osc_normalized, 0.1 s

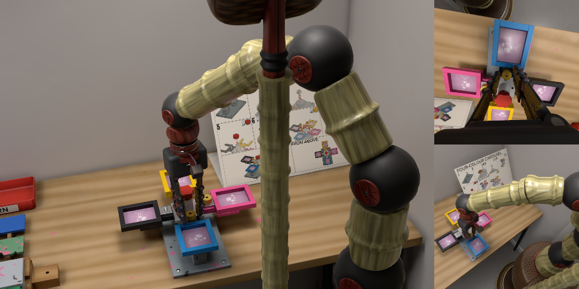R 398 319 106, 0 0 -100, -30 95 0, 32. Camera -799 341 1059, 84 -7 -54, -11 -99 -5

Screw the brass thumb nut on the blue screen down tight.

[0.000, 0.000, 0.000, 0.000, 0.000, 0.359, 0.73]
